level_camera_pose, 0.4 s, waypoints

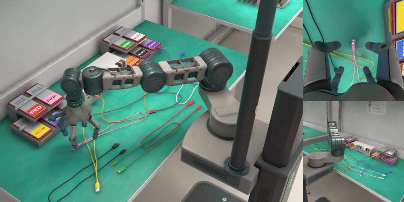R -281 1135 1151, 0 100 0, 16 0 99, 100, tips 0 -61 159, 58 0 159, 0 58 158, -58 0 158. Base. Camera 1201, 0 64 77, 100 0 0
R430784538500600500516500599100t500500500i500500500m500500500r500500500 B500500500

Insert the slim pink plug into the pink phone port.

R431781539500600500516500599160t500467499i535500499m500535499r465500499
